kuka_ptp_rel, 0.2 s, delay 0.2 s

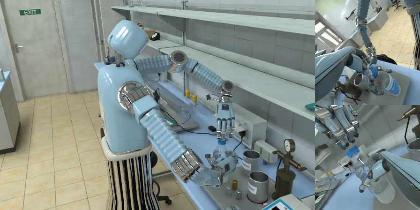R joints 18 57 -64 88 -138 -27 -94, 446 -123 134, -7 96 -28, 100 7 0, 84, tips 16 38 129, 25 137 127, 7 140 127, -11 140 122, -27 136 106. L joints 98 19 -118 57 0 61 73, 451 -127 261, 0 1 -100, 55 84 1, 56, tips 16 -53 128, 25 -125 127, 6 -126 128, -11 -126 122, -27 -129 106. Torso joints 640. Camera -242 -1197 927, 30 88 -37, 94 -35 -5

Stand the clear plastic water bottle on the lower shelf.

R: PTP_REL {A1 -0.15, A2 0.37, A3 0.31, A4 0.72, A5 0.19, A6 0.38, A7 -0.18}
R: GRIP(68.7)
L: PTP_REL {A1 1.53, A2 2.02, A3 -0.60, A4 5.37, A5 0.88, A6 -3.26, A7 -0.08}
L: GRIP(56.3)
